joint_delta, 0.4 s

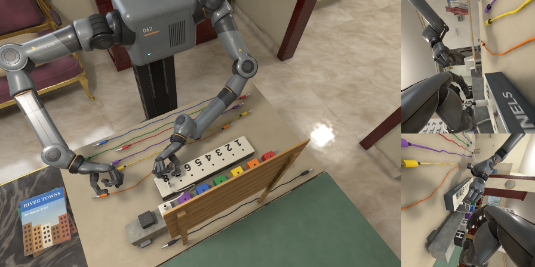R joints -16 90 -17 99 -4 34 4, 535 -402 999, 82 3 -57, -1 100 3, 13, tips 17 26 107, 26 67 109, 6 44 75, -13 40 67. L joints 54 21 -88 79 -54 -28 61, 556 -203 937, 87 -22 -44, 9 95 -28, 13, tips 17 -26 108, 26 -67 109, 6 -43 74, -13 -40 67. Torso joints 721. Base. Camera 931 -296 1896, -44 26 -86, 47 88 3

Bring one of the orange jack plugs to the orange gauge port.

R624557364458408566573501t500500500i500500500m500501500r500500500 L555616470622554618481501t500501500i500500500m500500500r500499500 B500500500
